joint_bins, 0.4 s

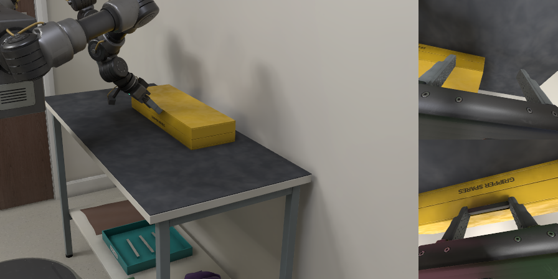R joints 108 -6 -126 113 -74 -33 37, 554 -66 875, 68 -8 -73, 11 99 0, 70. L joints 125 27 -122 123 -60 3 -5, 501 198 962, 25 -2 -97, 11 99 1, 110. Torso joints 662. Base. Camera -323 -1587 1436, 55 75 -36, 81 -59 2

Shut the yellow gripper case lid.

126 128 127 126 129 127 126 150 128 128 128 127 128 128 127 255 128 128 128 128
